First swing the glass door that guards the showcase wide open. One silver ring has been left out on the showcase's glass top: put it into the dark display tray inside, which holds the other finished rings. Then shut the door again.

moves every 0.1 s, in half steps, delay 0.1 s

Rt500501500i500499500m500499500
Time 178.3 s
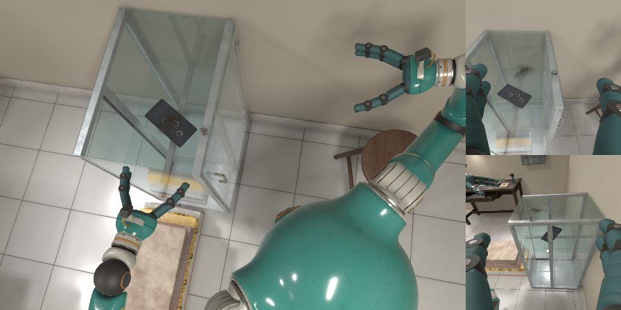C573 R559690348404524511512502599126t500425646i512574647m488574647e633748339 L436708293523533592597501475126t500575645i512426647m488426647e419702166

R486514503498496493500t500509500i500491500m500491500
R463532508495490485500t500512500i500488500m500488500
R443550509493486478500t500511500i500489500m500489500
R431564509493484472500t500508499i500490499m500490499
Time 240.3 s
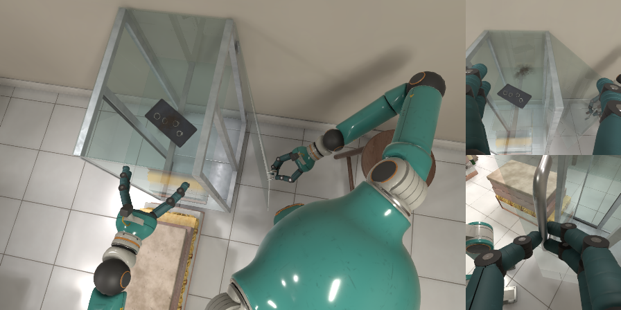C573 R511813320423554467460499592001t500491644i512510647m488507646e612735358 L436708294523533592597501475126t500575645i512426647m488426647e420696165

R393492478497506501500
R389492483499508504500
R394492486499508504500
R403492492499510504500t500515492i500477488
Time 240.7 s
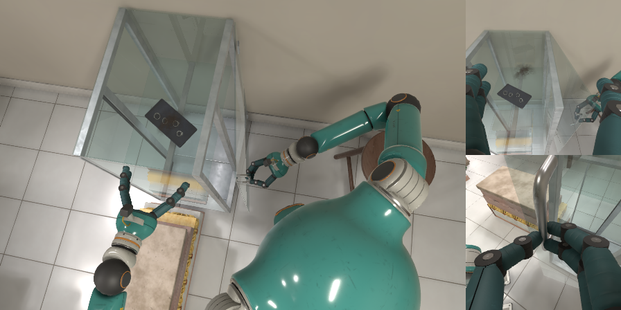C573 R486813317421554471465500594001t500491643i512510647m488507646e599759351 L437708294523533592597501475126t500575645i512426647m488426647e420696165

R419492494499508504500
R440492495497506503500
R459492496497504501500
R472492494499504502500i500476487
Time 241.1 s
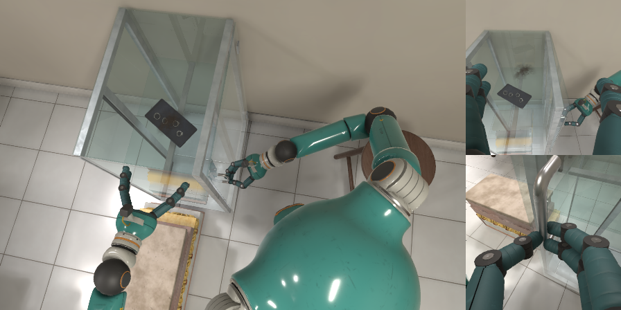C573 R470813318419554476471500596000t500493642i512510648m488507646e589766347 L436708294523533592597501475126t500575645i512426647m488426647e420696165

R480492491t500513493i500481490
hold
hold
hold
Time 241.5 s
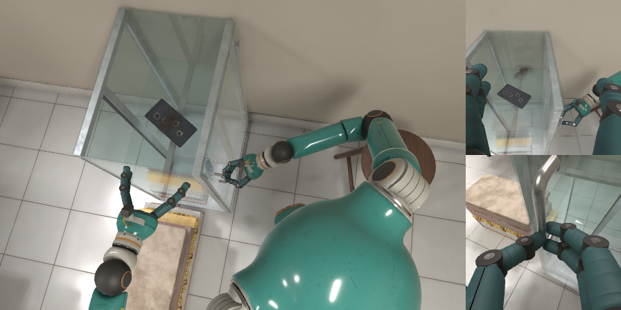C573 R470813318420555477472499596000t500495641i512510647m488506645e589767346 L437708293523533592597501475126t500575645i512426647m488426647e420696165

hold
R486492493t500509495i500485492m500489494
R489492496t500495501i500499497m500503499 L496500499
R494492498t500479504i500515499m500519501
R502494501497500503500t500476504i500516499m500520501
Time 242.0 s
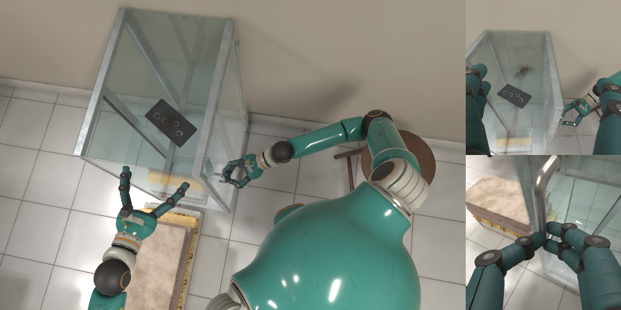C573 R470813318419554477472499596000t500493641i512511647m488506645e589767346 L437708293523533592597501475126t500575645i512426647m488426647e420696165

R520500509t500474503i500521500m500523502
R542502520t500487501i500513500
R557498536t500495500m500507500
R563494553i500502500m500503500
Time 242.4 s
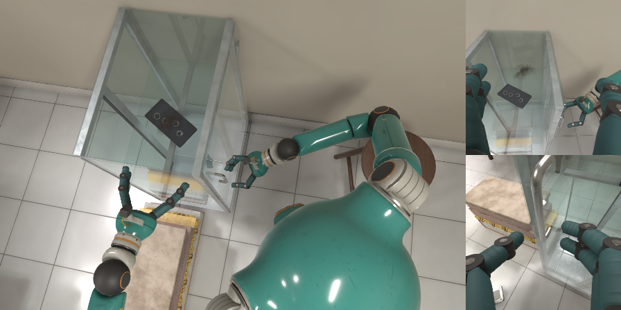C573 R478811322419553476472500596047t500467645i512531646m488530647e596761350 L436708293523533592597501475126t500575645i512426647m488426647e420696165

R547490562500498500500t500501500
R530490558
R513494539
hold
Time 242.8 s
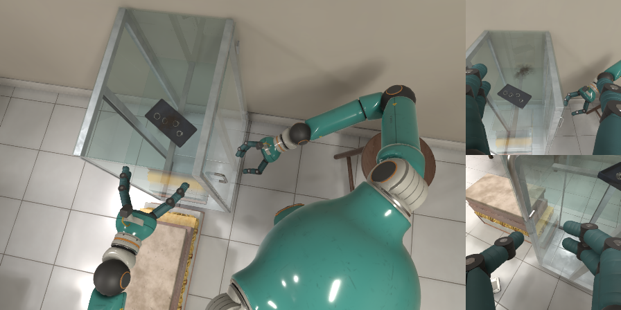C573 R485809334419553476471500596046t500468645i512531646m488531647e599746359 L436708293523533592597501475126t500575645i512426647m488426647e420696165

R500500500
hold
hold
hold
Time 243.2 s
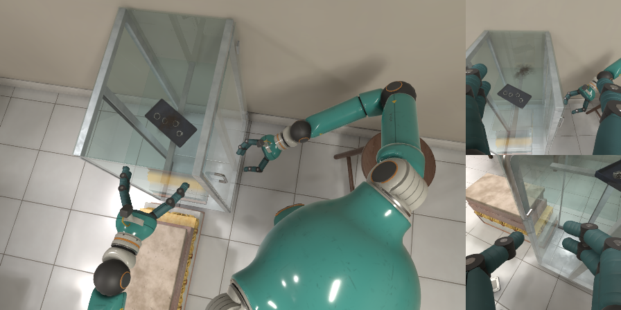C573 R485809334419553476471500596046t500468645i512531646m488531647e599745359 L436708293523533592597501475126t500575645i512426647m488426647e420696165

L500500500
hold
hold
hold
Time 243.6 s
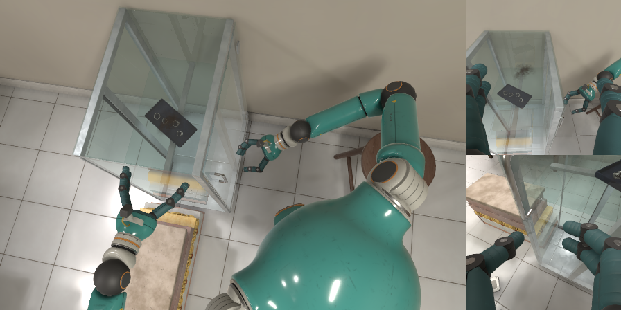C573 R485809334419553476471500596046t500468645i512531646m488531647e599745359 L436708293523533592597501475126t500575645i512426647m488426647e420696165

done
